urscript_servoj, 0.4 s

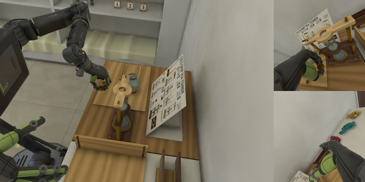R joints 63 102 -26 113 -86 58 -68, 443 -417 1306, 70 65 -29, 57 -75 -33, 96, tips 15 -12 123, 21 106 124, 4 106 125, -13 107 122, -28 104 102. L joints 103 32 -102 122 62 -91 108, 446 102 1003, -1 1 -100, -95 -30 1, 19, tips 16 -32 124, 24 -65 125, 7 -66 125, -10 -43 56, -22 -42 51. Torso joints 430. Base. Camera 607 -656 1699, 2 73 -68, 100 4 7
servoj([1.0911, 1.7729, -0.4621, 1.9724, -1.4942, 1.0117, -1.1841]) # right
rq_move(0) # right
set_thumb([0.015, -0.012, 0.123]) # right
set_index([0.021, 0.106, 0.124]) # right
set_middle([0.004, 0.106, 0.125]) # right
set_ring([-0.013, 0.107, 0.122]) # right
set_little([-0.028, 0.104, 0.102]) # right
servoj([1.8063, 0.5646, -1.7841, 2.1309, 1.0839, -1.5919, 1.8873]) # left
rq_move(205) # left
set_thumb([0.016, -0.032, 0.124]) # left
set_index([0.024, -0.065, 0.125]) # left
set_middle([0.007, -0.066, 0.125]) # left
set_ring([-0.010, -0.043, 0.056]) # left
set_little([-0.022, -0.042, 0.051]) # left
set_torso([0.430])
set_base([0.000, 0.000, 0.0000])

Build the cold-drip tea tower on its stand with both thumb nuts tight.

servoj([1.0907, 1.7727, -0.4629, 1.9733, -1.4952, 1.0108, -1.1831]) # right
servoj([1.8967, 0.3494, -1.6463, 1.8874, 1.2674, -1.6820, 1.8025]) # left
rq_move(244) # left
set_thumb([0.016, -0.047, 0.119]) # left
set_index([0.023, -0.058, 0.123]) # left
set_middle([0.006, -0.057, 0.122]) # left
set_ring([-0.011, -0.042, 0.056]) # left
set_little([-0.021, -0.042, 0.051]) # left
